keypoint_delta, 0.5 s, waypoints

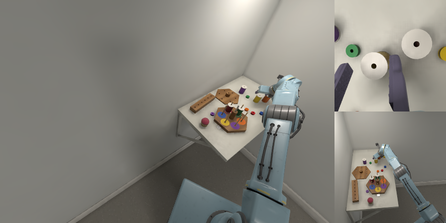R 660 575 648, 16 82 56, 96 0 -27, 51. Base. Camera 655, 0 76 65, 100 0 0

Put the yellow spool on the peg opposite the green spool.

R494524501499499501500499501 B500500500
